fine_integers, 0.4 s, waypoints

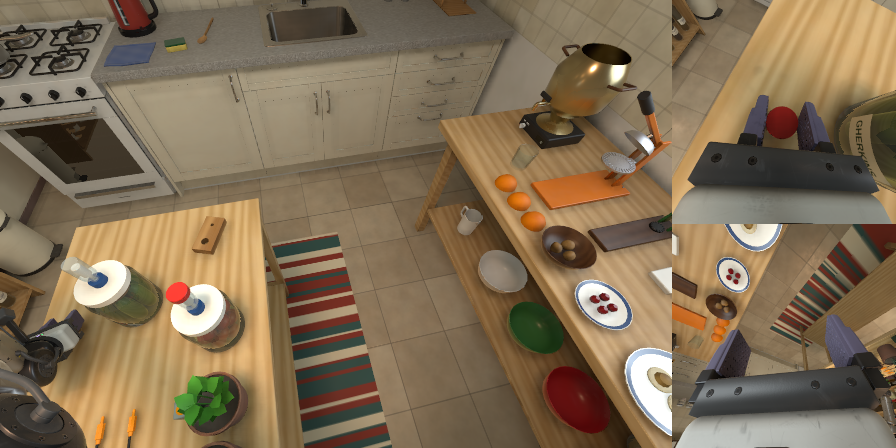R 598 -459 428, 4 4 -100, -100 0 -4, 94. L 28 703 51, 41 70 -59, 86 -50 0, 38. Base. Camera 220 38 777, 47 30 -83, 54 -84 0
59792,-45898,42815,-21794,21887,14,9400,2757,70270,5105,-21334,-12282,-10808,3768,0,0,0

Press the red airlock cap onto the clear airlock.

59812,-45885,42833,-21794,21886,15,9400,5831,66298,20875,-23650,-9197,-12037,2831,0,-5,2
